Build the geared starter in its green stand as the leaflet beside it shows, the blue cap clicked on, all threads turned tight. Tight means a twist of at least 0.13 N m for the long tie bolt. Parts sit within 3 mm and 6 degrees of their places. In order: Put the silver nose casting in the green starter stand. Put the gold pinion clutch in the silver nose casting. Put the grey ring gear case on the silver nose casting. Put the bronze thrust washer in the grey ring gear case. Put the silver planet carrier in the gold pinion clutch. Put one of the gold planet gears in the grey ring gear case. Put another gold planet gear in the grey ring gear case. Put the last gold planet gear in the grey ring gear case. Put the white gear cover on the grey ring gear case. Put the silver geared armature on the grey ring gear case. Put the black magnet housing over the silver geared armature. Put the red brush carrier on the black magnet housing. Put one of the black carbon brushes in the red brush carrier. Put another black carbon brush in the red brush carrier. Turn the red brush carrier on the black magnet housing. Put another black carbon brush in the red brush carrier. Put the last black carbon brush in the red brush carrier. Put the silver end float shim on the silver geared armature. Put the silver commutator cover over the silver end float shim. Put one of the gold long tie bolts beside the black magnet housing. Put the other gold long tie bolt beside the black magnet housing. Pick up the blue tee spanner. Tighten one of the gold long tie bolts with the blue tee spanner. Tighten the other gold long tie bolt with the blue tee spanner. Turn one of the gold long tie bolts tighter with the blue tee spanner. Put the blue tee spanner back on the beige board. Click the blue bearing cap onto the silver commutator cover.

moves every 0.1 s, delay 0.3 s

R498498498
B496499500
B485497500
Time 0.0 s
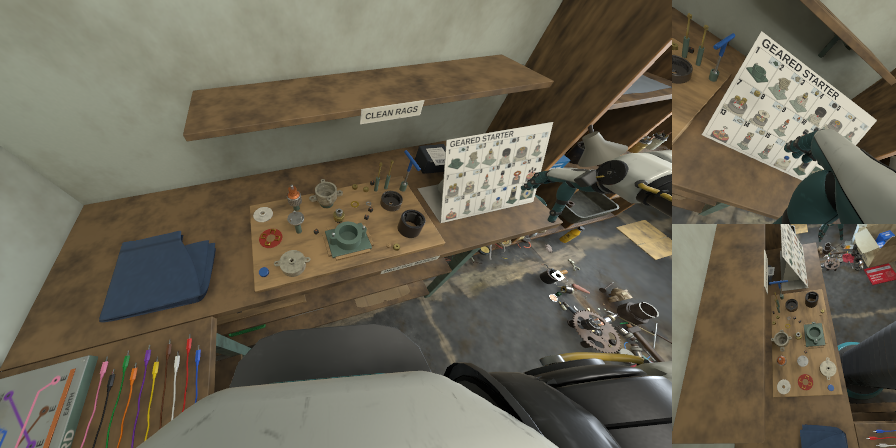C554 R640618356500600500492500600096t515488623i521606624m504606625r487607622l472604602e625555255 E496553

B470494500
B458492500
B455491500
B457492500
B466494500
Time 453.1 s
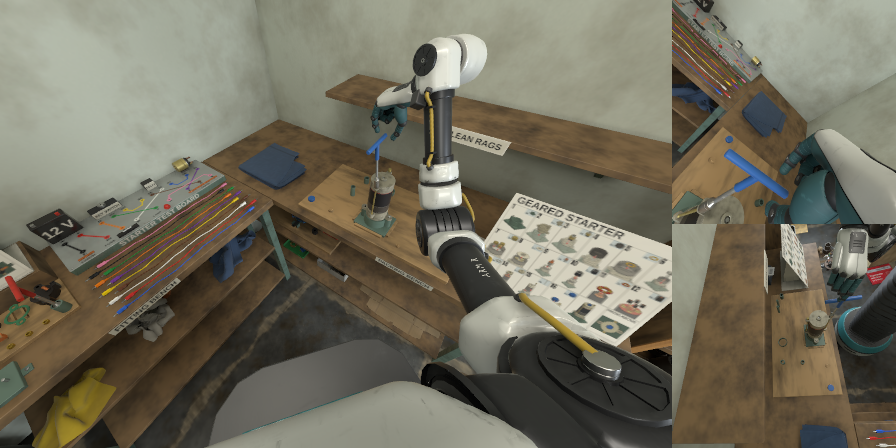C550 R533577396504598521420490560020t515522624i515571625m506543574r490540566l478539560e552591321 E485550

R491498495503509491500
R491499495503509491500
R494501496502506494500
R497504497
hold
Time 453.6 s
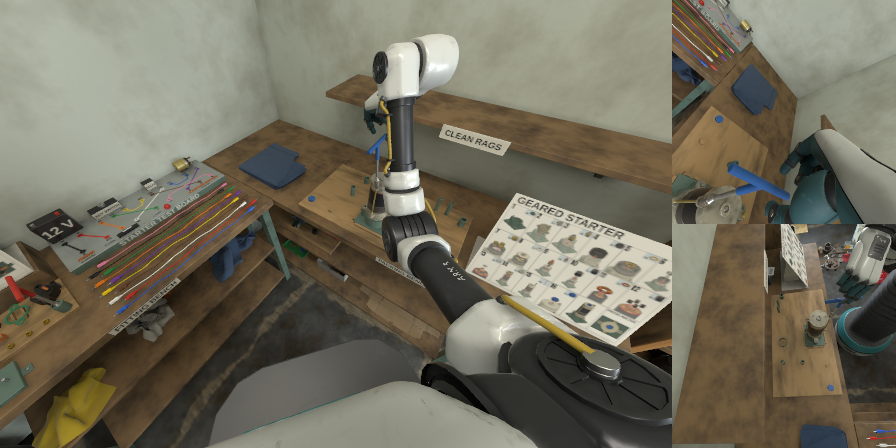C550 R529577394525594525432498573020t515522624i515571625m506543574r490540566l478539560e532594320 E485550

hold
hold
hold
hold
hold
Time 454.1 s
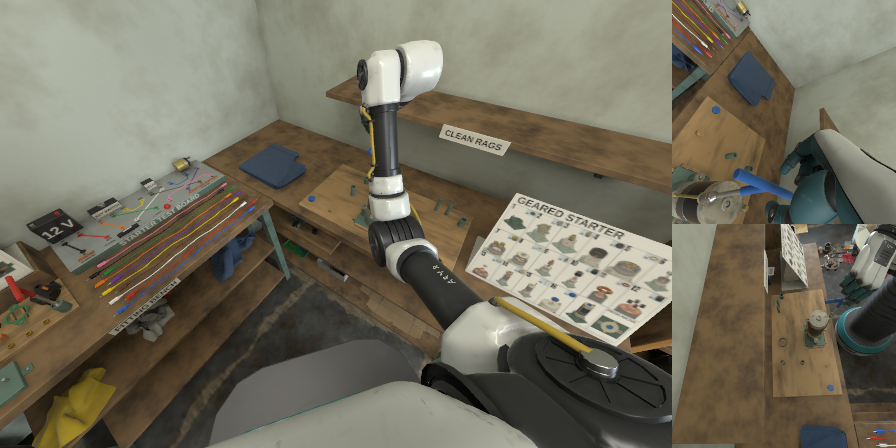C550 R528579394529592525435500576020t515522624i515571625m506543574r490540566l478539560e530595319 E485550

R498506500496500493500
R498514500493500488500
R497516500494500490500
R498513499
R499507498
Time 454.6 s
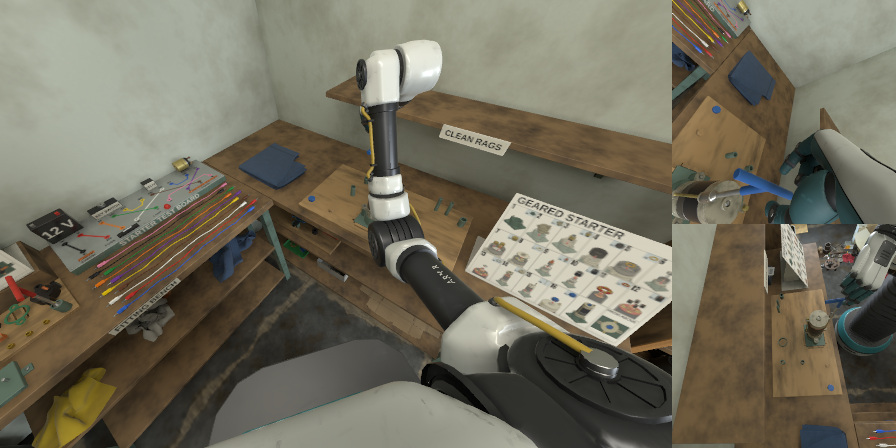C550 R528579394532592524435503576020t515522624i515571625m506543574r490540566l478539560e529595319 E485550

hold
hold
hold
hold
hold
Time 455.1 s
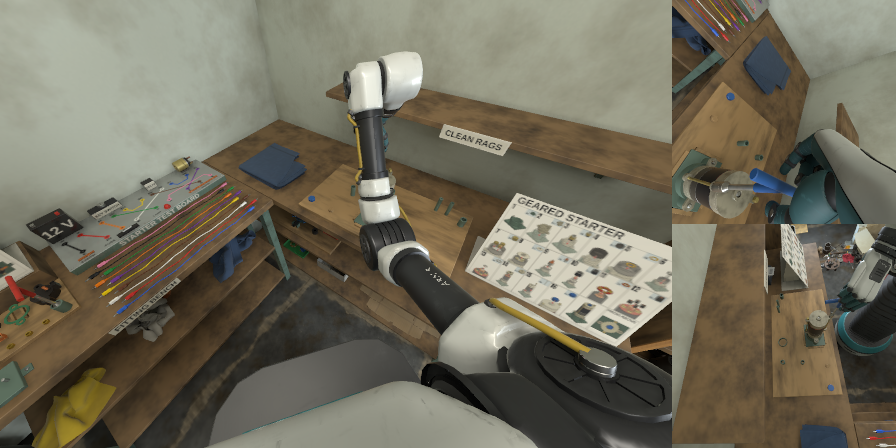C550 R528585394540590519435513575020t515522624i515571625m506543574r490540566l478539560e526596317 E485550

hold
R499498499
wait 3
Rt500506500i500495500
hold
Rt500506500i500495500
Rt500505500i500495500
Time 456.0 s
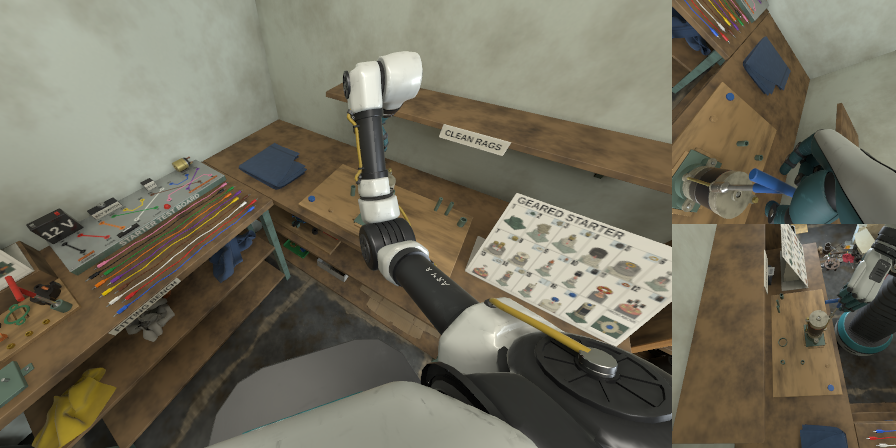C550 R528585394539590519435513575020t515522624i515571625m506543574r490540566l478539560e525596317 E485550

Rt500504500i500495500
Rt499504500i500495500
Rt499504500i500495500
Rt500504500i501495500
Rt500505500i500494500
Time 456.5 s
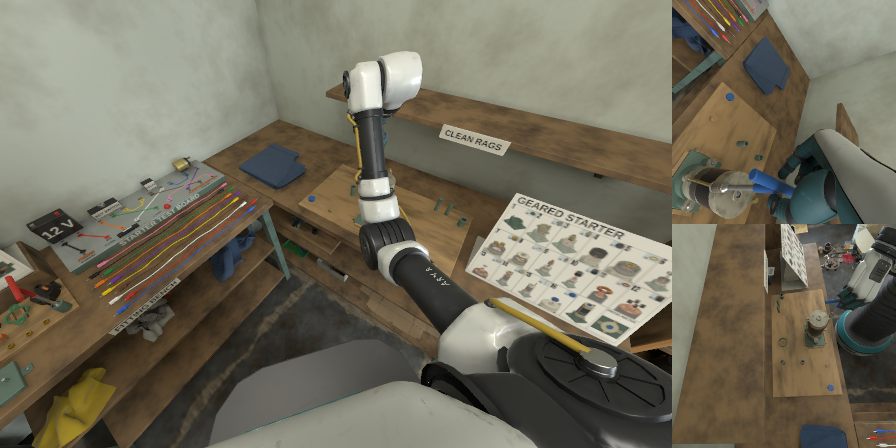C550 R528585394539590519435513575007t516531624i516563626m506543574r490540566l478539560e525596317 E485550

Rt500505500i500496500
Rt500503499i500496499
Rt501507497i501492497m500500497r500500498l501500498
R501498498501500501500t501508497i502491496r500500497
R503498496502500502500t501511497i502490497m500500497l501500497
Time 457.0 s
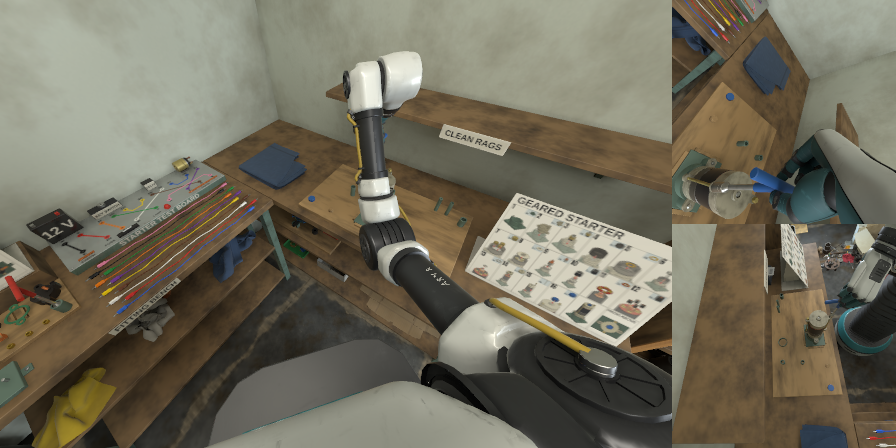C550 R528585394539590519435513575001t515535625i516558626m506543574r490540566l478539560e525596317 E485550

R505497495503500504500m500500497r500500497
R508497494504500506500m500500497r500500497l500500498
R509497493504500507500t500509497m500500497l500500498
R507497493503500506500m500500497r499500497l500500498
R504495495502500504500
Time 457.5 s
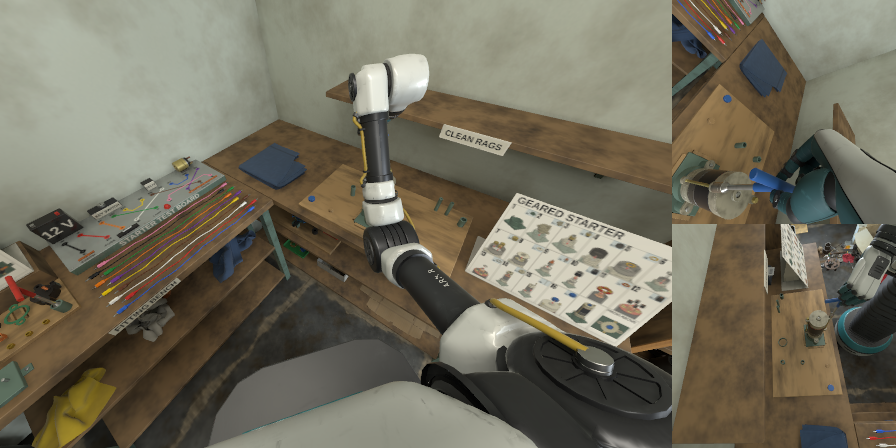C550 R529585393536591521435508576000t515536624i516557626m506544570r491540562l479539556e528597317 E485550

R501491497t501510497m500500497r500501497l500501498
R499488498
R498487499
R499489498m500501498r499501498l500501498
R499493498
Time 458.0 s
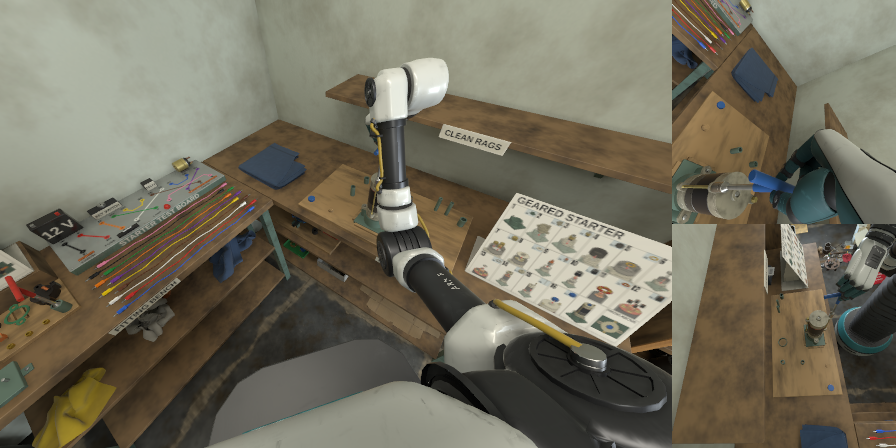C550 R532583392529592525435500576000t515535624i516557626m506544565r490541558l479540553e534600316 E485550

hold
Rr500502499
hold
R499497499
R500495500
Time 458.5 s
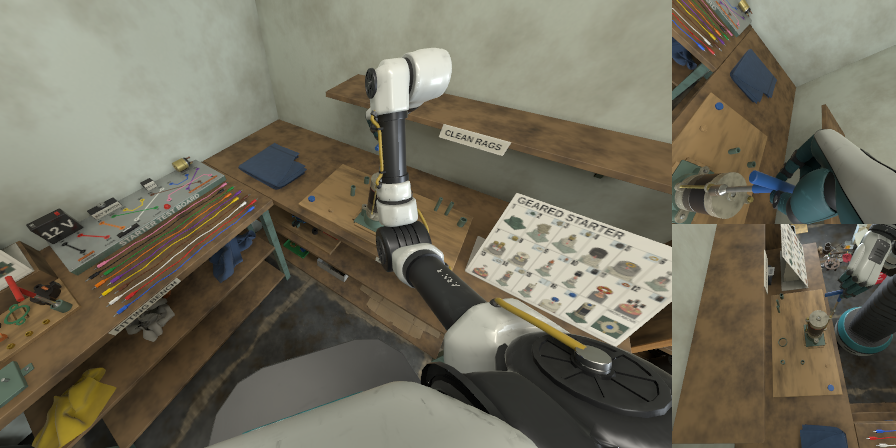C550 R532581392529592525435500576000t515536624i517557626m506545563r490542556l478541551e534598317 E485550

R502493502
R504492505501500500500
R505492508
R506495510501499500500
R508496512
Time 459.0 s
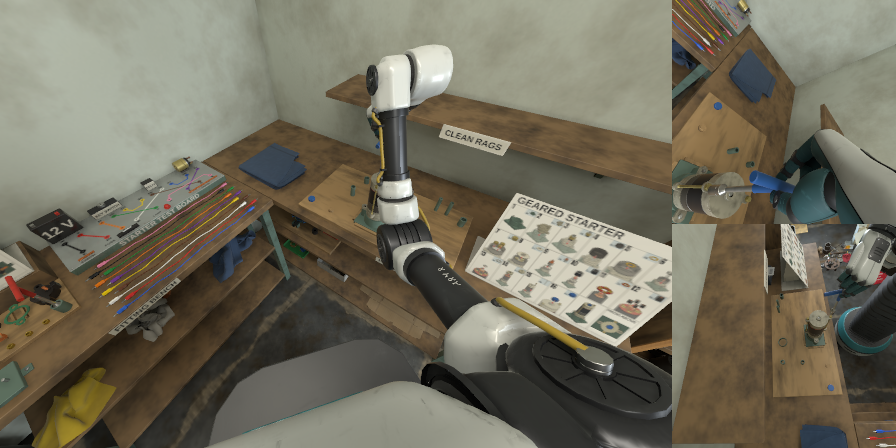C550 R532580393529592525435500576000t515536624i517557626m506545563r490543555l478541551e534597318 E485550

R509498513501499501500
R510497514
R510498515
R511497516501499500500
R510497516
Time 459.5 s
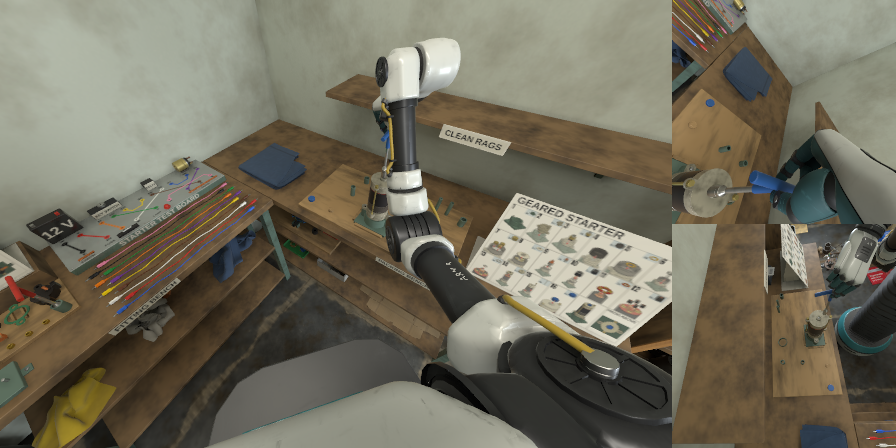C550 R537579400528592526434498575000t515536624i517557626m506545563r490543555l478541551e540593321 E485550

R510497516502499501500
R509497514
R509497512
R508497510
R506497509501499500500
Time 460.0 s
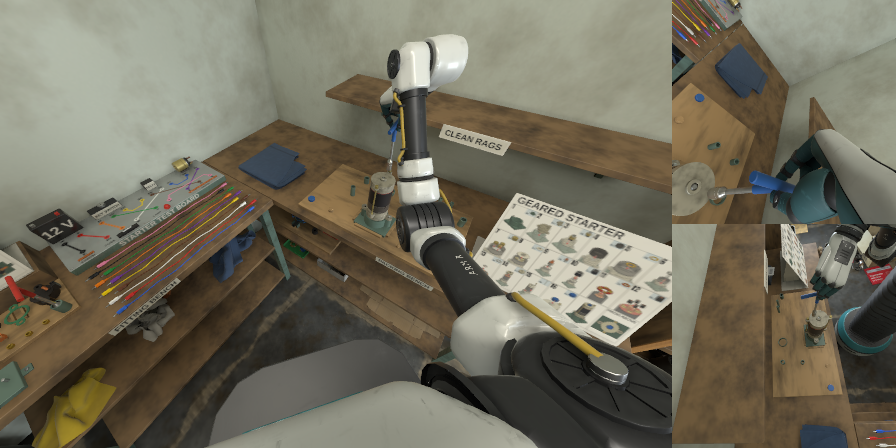C550 R542578408527592528433497574000t515536624i517557626m506545563r490543555l478541551e543589323 E485550

R504498506
R502498504501500500500t503510497
R501497501
hold
hold
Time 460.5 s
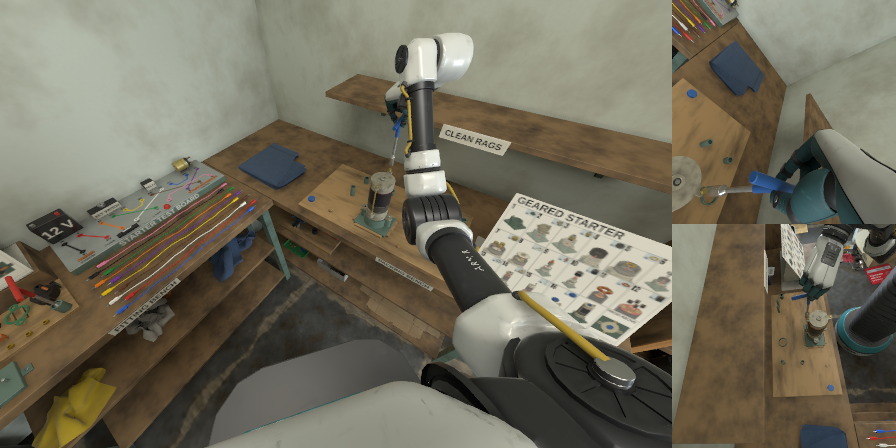C550 R546579414526592529432496573000t515536624i517557626m506545563r490543555l478541551e546585324 E485550

hold
hold
R499499498
R499500497500499500500
R499501496500498500500
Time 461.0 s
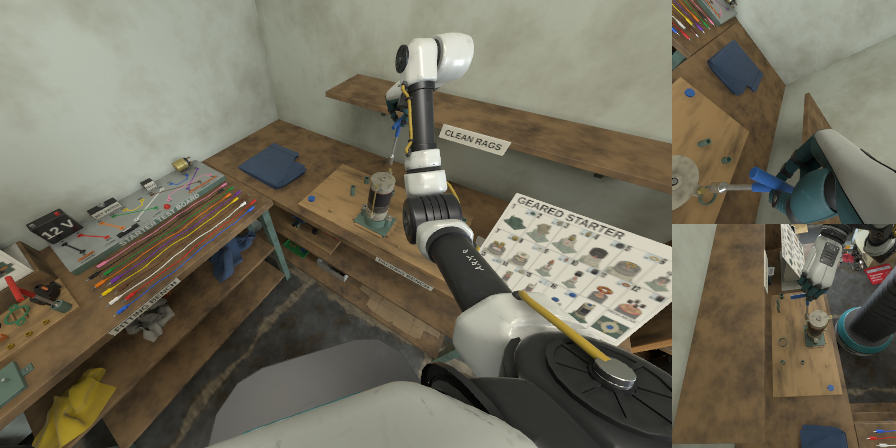C550 R546578414526592529433496574000t516535625i517557626m506545563r490543555l478541551e546585325 E485550

R499502495500497500500
R498503494t500510497
R498503495500498500500
R499502496500498500500
R499501496
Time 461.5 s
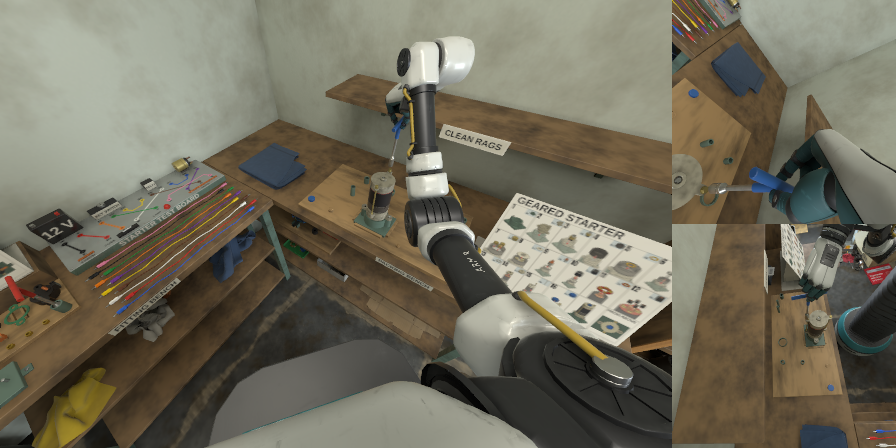C550 R546580413525592530430496572000t516535625i517557626m506545563r490543555l478541551e547586324 E485550

R499499497500499500500
R499498498
hold
hold
hold
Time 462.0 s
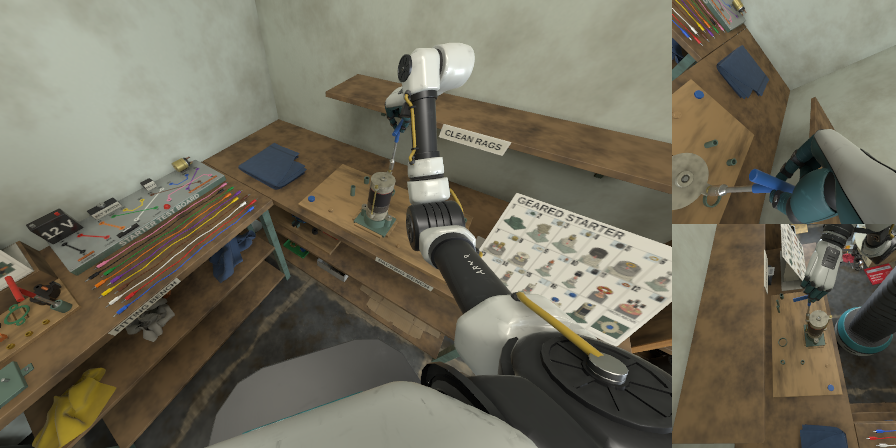C550 R546582412524592530429496570000t515535624i517557626m506545563r490543555l478541551e548588323 E485550

hold
R499498499
hold
R499499499
hold
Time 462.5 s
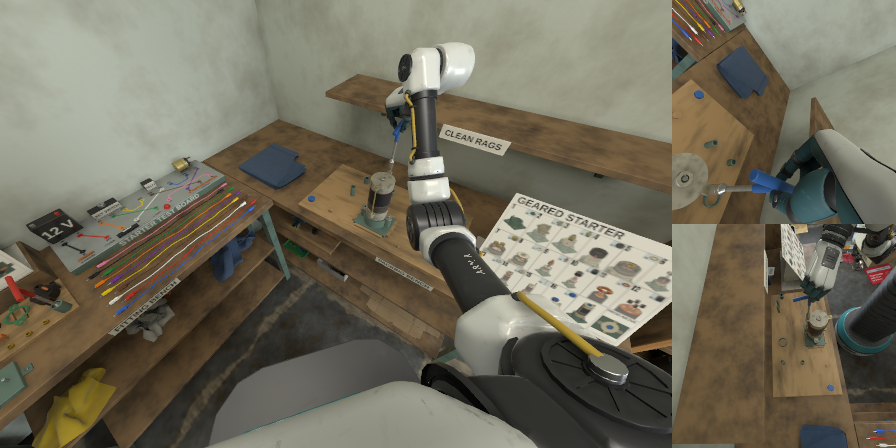C550 R546582412524592530429496570000t515535624i517557626m506545563r490543555l478541551e548588323 E485550

R499499498
hold
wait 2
R498498498500507500500
R497498498500513500500
R496498498501517500500
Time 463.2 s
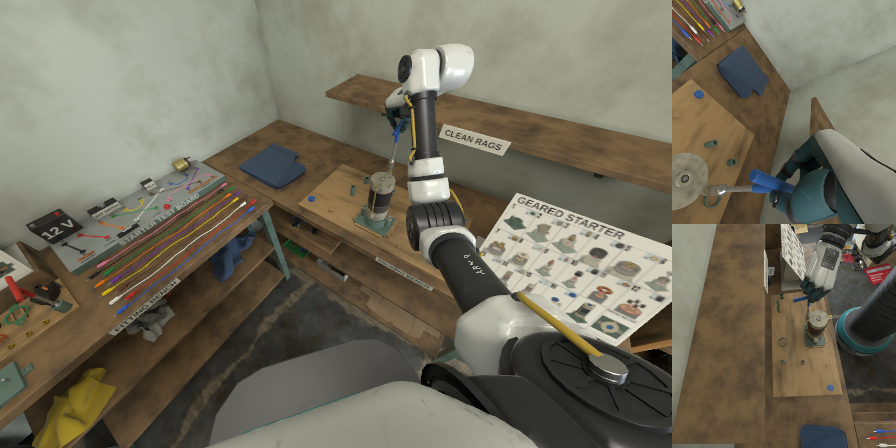C550 R546582412524592530429496570000t515536624i517557626m506545563r490543555l478541551e548588323 E485550

R497498498501517499500
R498498498500517500500
R499498499500517500500
R499498500500517500500
R498497500500517499500
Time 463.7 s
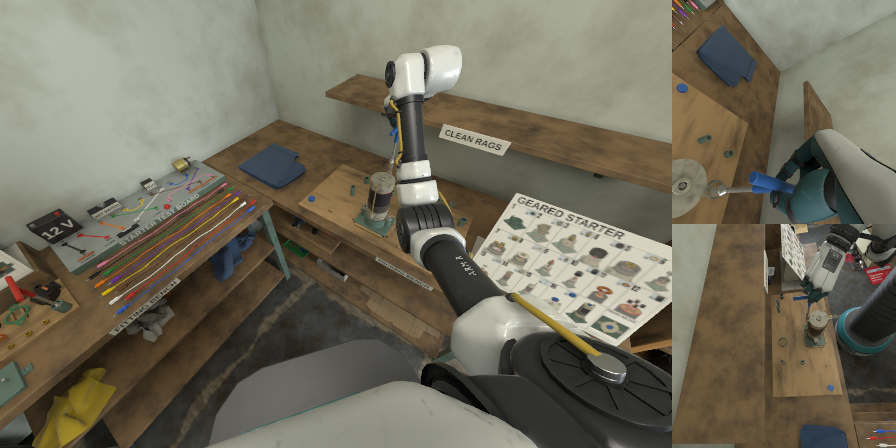C550 R545582412530592525444495583000t515536624i517557626m506545563r490543555l478541551e543590322 E485550

R498497500500517499500t502509497i501490496
R498497499500516499500
R499498499501510500500
hold
R500499498
